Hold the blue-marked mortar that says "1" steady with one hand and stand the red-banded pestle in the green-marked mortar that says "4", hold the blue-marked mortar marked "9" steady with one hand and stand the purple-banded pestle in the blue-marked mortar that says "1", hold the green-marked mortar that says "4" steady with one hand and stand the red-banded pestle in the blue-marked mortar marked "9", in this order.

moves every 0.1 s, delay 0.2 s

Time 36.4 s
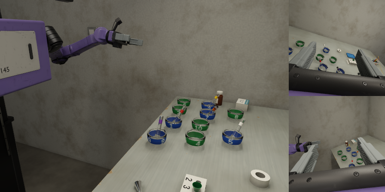C518 R467474414568507573573501432094e371480315 L490513500580507441444477421094e374538564

hold
R500501500 L500501500
R500505500e500505500 L500505500e500505500
R500511500e500512500 L500511500e500512500
R500518500e500519500 L500518500e500519500
R500524500e500523500 L500524500e500523500
R500529500e499525500 L500529500e498526499
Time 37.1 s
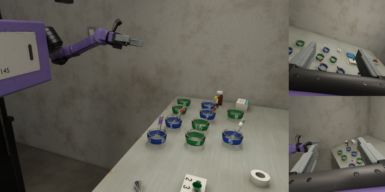C518 R467476414568507573573501432094e371482315 L490514500580507441444477421094e374539564

R500531500e499525500 L500531500e498527499
R500529500e499525500 L500529500e499527499
R500526500e500525500 L500526500e500526500
R500525500e500525500 L500525500e500526500
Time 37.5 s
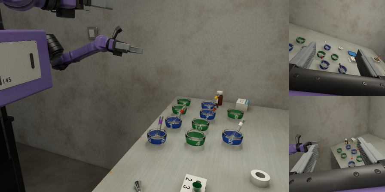C518 R467484414568507573573501432094e370490315 L490522500580507441444477421094e374548564

R500525500e500525500 L500526500e500525500
R500525500e500525500 L500525500e500525500
R499525500e500525500 L500525500e500525500
R499524500e500524500 L500524500e500524500
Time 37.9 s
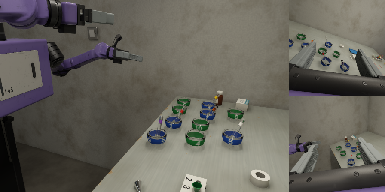C518 R467493414568507573573501432094e370499315 L490532500580507441444477421094e374557564

R500524500e500524500 L500524500e500524500
R500524500e500524500 L500524500e500524500
R500524500e500524500 L500523500e500524500
R500523500e500524500 L500522500e500523500
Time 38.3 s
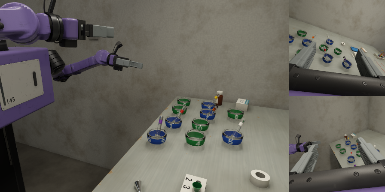C518 R467503414568507573573501432094e370507315 L490542500580507441444477421094e373566564

R500522500e500523500 L499522500e500523500
R500522500e500524500 L499523500e500523500
R500524500e500524500 L500524500e500524500
R500524500e500524500 L500524500e501524500
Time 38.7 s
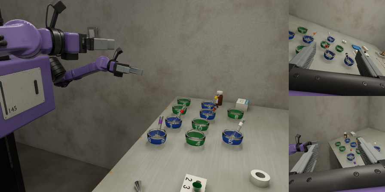C518 R467511414568507573573501432094e370516315 L490550500580507441444477421094e374574564

R500525500e500524500 L500525500e500525500
R500524500e500525500 L500524500e500525500
R500521500e501525500 L500522500e501524501
R500516500e501524500 L500516500e503521502
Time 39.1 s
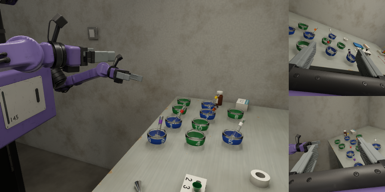C518 R467520414568507573573501432094e370524315 L490559500580507441444477421094e373583564

R500510500e501516500 L500510500e502514502
hold
hold
hold
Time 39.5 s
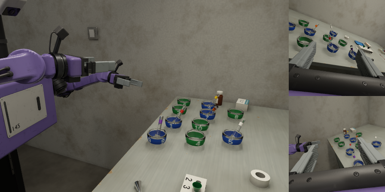C518 R467526414568507573573502432094e371532315 L490565500580507441444477421094e374590564

hold
hold
R501503501499500501500
R504509504496501502500e507497503
R510518509492501504500e514494507
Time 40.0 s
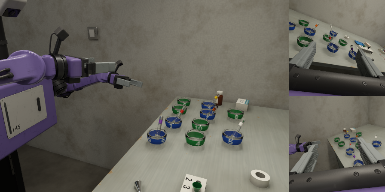C518 R467526414568507573573501432094e371533315 L490565500580507441444477421094e374590564

R517528513488503507500e523491511
R523536516484504509500e531489517
R528542519481507510500e539488522
R532545520479510509500e545489528
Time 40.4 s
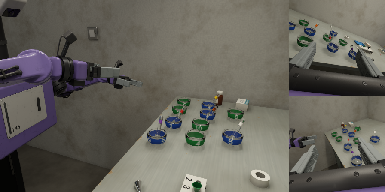C518 R471533417569518570572499430094e375531317 L490565500580507441444477421094e374590564

R536544522480513508500e551493534
R538539525483516506500e554498539
R538532528487519503500e556504544
R535524532491521499500e555510548
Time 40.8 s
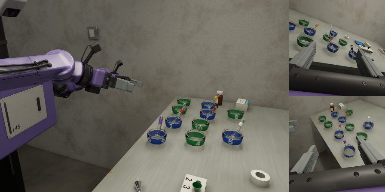C518 R481547423572539558565491425094e390527325 L490565500581507441444477421094e374590564

R530516536497522496500e552516550
R524509539502521494500e546520551
R518503540508521493500e540523550
R512499538511519492500e533524548
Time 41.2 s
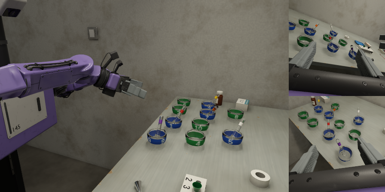C518 R495557435583546531544482412094e410530340 L490565500580507441444477421094e374590564

R507497534513517493500e526524543
R502496528513514494500e519521536
R500496522512511495500e513517528
R499497515509507496500e509513519
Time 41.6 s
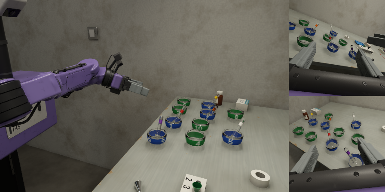C518 R500557448592536517522491403094e423538357 L490565500580507441444477421094e374590564

R499498508505504498500
hold
hold
hold
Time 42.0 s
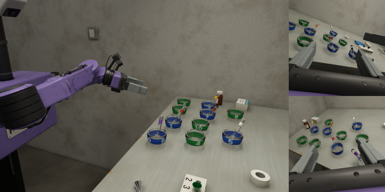C518 R500556453594531513514499401094e427543364 L490565500580507441444477421094e374590564

R501503501 L506501496500499503460
R502505501 L514502492501499507460
R504509503 L525504486501498512460
R506512503501500500500 L533506482502497516474
R507516505 L539508478502496520500
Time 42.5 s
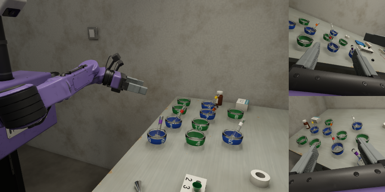C518 R500556453594531512513499401094e427543365 L492565499581510442445475420062e377588566

R508518505 L543508476502496521500
R509521507 L544508475502496522500
R510523507 L544507476503495523500
R510523507 L543507476503495523500
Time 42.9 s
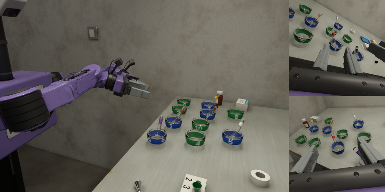C518 R502561454594531512513500401094e428546367 L505568491578529445454466418036e397575570

R509521507 L542507476503495522500
R508518506 L541507476502496521500
R506514505 L538507477502496520500
R504512504 L531505481502497517500
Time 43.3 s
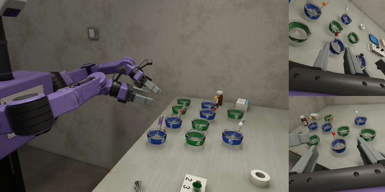C518 R506568457594531513513500401094e430551370 L518570483571548449467460415036e420560564

R503508502500500499500 L522503486502497512500
R502504501 L512501492501498507500
hold
hold
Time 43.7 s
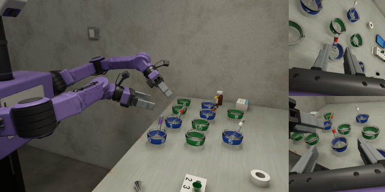C518 R508574458594531513513500401094e430553372 L531573475559566454481456412036e435550553

hold
hold
R499509501 L501502499
R500520504 L503504498
R503536507 L506509496
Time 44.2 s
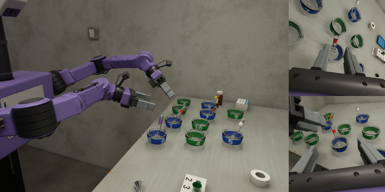C518 R508574459594530512513500401094e430553372 L532573474558568455483456412036e437549552

R510546509 L508512494
R524546508500500501500 L510515492
R539539505 L511516492
R548528503 L512517491
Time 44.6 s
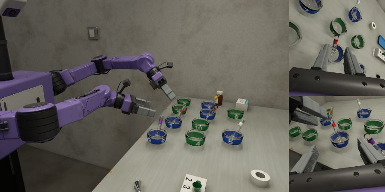C518 R510584461594530512513500401094e431559374 L534575473558568455483456412036e438549551

R547521502 L511516491
R541514502 L511515492
R533510501 L509513493
R525507501 L508511494
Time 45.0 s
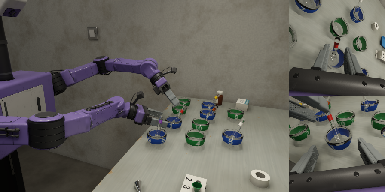C518 R522595462594531512513500401094e432568383 L537580470558568455483456412036e441549548

R519505501 L507509494
R511502501 L507507495
R505500500500500499476 L506506495
L505505496
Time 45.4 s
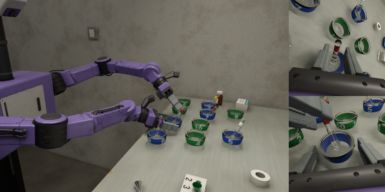C518 R534600462594531512513500401094e430572390 L541586467558568455483456412036e444550545

L504504497
L503503498
hold
R500500500500500500495
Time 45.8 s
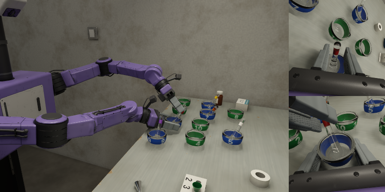C518 R536600462594531512513500401075e430572391 L543587466558568455483456412036e446550543

hold
L499500500500500500464
hold
hold
hold
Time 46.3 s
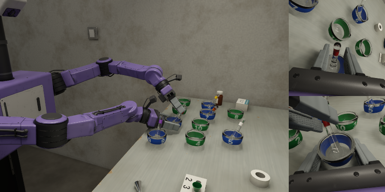C518 R536600462594531512513500401074e430572391 L543588465558568455483456412025e446550543

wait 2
L501493500
L502486501
L503475501
L504469500501501499500
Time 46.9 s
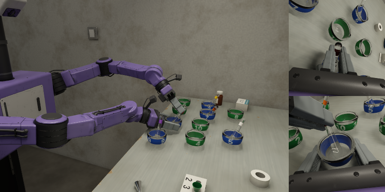C518 R536600462594531512513500401074e430572391 L543588465558568455483456412014e446550543

L505467492504503498500
L506471481508506496500
L507479469513508494500
L508488462515510492500
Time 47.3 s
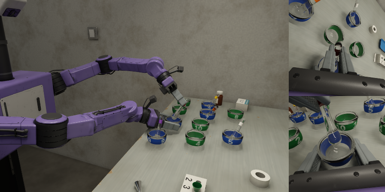C518 R536600462594531512513500401074e430572391 L545577464558568456481459411014e446547541

L508493459517511491500
L507496458517511491500
L507497458517511491500
L507498457517511492500
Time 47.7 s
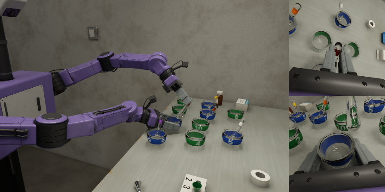C518 R536600462594531512513500401074e430572392 L547573453559570460468475409014e451542530

L508499457517511491500
L508500457518512491500
L507501457518512491500
L507501457517512492500
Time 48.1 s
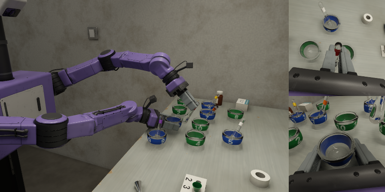C518 R536600462594531512513500401074e430572392 L549572436562571467453501412014e456538516

L507502458516511492500
L507503462515510492500
L506503469513508493500
L504502477509506495500
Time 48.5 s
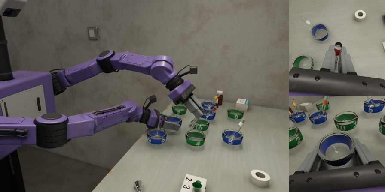C518 R536600462594531512513500401074e430572392 L551573421565571473442524422014e458537499

L502501487505503497500
hold
L500500499
hold
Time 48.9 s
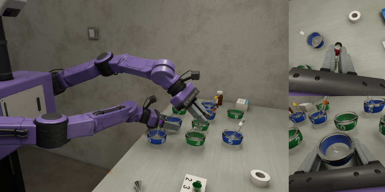C518 R536600462594531512513500401074e430572392 L553574414568569476439535429014e457538488

hold
L500508501
L501516502
L500525503
L500527503
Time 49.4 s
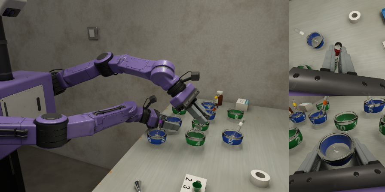C518 R536600462594531512513500401074e430572391 L553575414568569476439535429014e457538488

L499524503
L499519503500501500500
L499514502
L499510502
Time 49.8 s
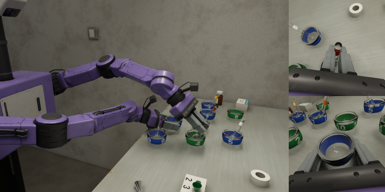C518 R536600462594531512513500401074e430572391 L553584415568569476439535429014e459541490

L500506501
L500503500
hold
L500501499500500500522
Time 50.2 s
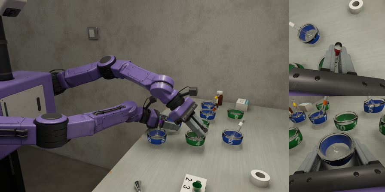C518 R536600462594531512513500401074e430572391 L552587415568569475438535430014e459543491

hold
hold
hold
R500500500500500500520
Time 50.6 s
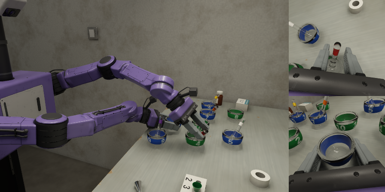C518 R536600462594531512513500401074e430572391 L552587415568569475438535430036e459543491

hold
hold
hold
hold
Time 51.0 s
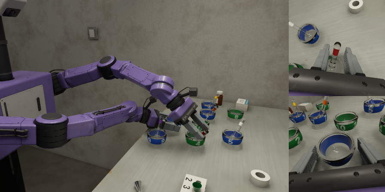C518 R536600462594531512513500401094e430572392 L553587415568569475438535430036e459543491

hold
R492497499 L495495502
R483494498 L489489504
R471490496 L482481506
R462487495 L477477507500500501500
R452485494 L474478512498501505500
R445484492500500501500 L474483515497503510500
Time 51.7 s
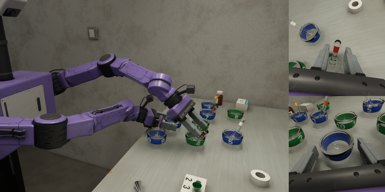C518 R531598462594531512513500401094e431570387 L550584416568569475438535430036e459540494

R444482487498497505500 L476490518495505515500
R449480481496494509500 L479495518494506518500
R464480476493491513500 L482497517493506519500
R479482474492489516500 L482498517493506520500
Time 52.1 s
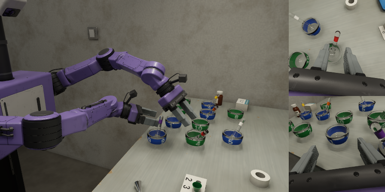C518 R515593460594531513513500401094e432563375 L542578421563573473435530430036e457535504

R493484474491487518500e492489466 L482498518493507520500
R499485474491486518500 L482498519493507520500
R504487475491486518500 L482498518493507520500
R506488475491486518500 L482497518493506520500
